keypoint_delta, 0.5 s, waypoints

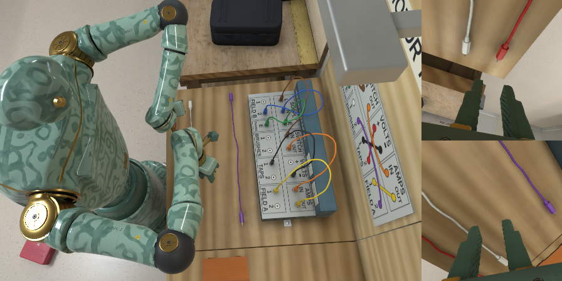R -94 997 295, 18 97 -16, 87 -23 -43, 26. L -222 1014 569, -2 78 62, -99 9 -13, 23. Base. Camera 1109, -7 92 39, 100 8 0

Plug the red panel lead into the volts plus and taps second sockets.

R433519442470472410471482437 L497555489496479522497486515 B500500500
